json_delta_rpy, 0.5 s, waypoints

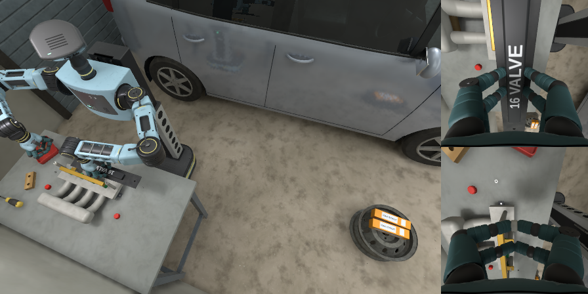R 374 -244 1017, 0 0 -100, -100 0 0, 2, tips 19 -9 109, 19 9 109, -19 6 108, -19 -6 108. L 373 118 1037, 0 0 -100, -100 0 0, 23, tips 19 20 131, 19 -19 130, -19 -19 130, -19 20 130. Base. Camera 529 822 1950, -42 -21 -88, -33 94 -6

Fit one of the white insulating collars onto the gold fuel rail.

{"right": {"position": {"x": -0.9, "y": 1.3, "z": 0.7}, "rotation": {"roll": -0.2, "pitch": 0.0, "yaw": 0.0}, "grip": 0.00, "thumb": {"thumb_x": 0.0, "thumb_y": 3.5, "thumb_z": -1.9}, "index": {"index_x": 0.0, "index_y": -5.6, "index_z": -3.9}, "middle": {"middle_x": 0.0, "middle_y": -3.4, "middle_z": -2.5}, "ring": {"ring_x": 0.0, "ring_y": 3.3, "ring_z": -2.5}}, "left": {"position": {"x": -0.8, "y": 1.3, "z": 0.7}, "rotation": {"roll": -0.2, "pitch": 0.0, "yaw": 0.0}, "grip": 0.07, "thumb": {"thumb_x": 0.1, "thumb_y": -22.3, "thumb_z": -9.0}, "index": {"index_x": 0.5, "index_y": 33.6, "index_z": -19.6}, "middle": {"middle_x": 1.0, "middle_y": 33.2, "middle_z": -17.2}, "ring": {"ring_x": 0.0, "ring_y": -36.7, "ring_z": -22.9}}, "base": {"forward": 31.0, "left": -50.8, "turn_left": 0.1}}
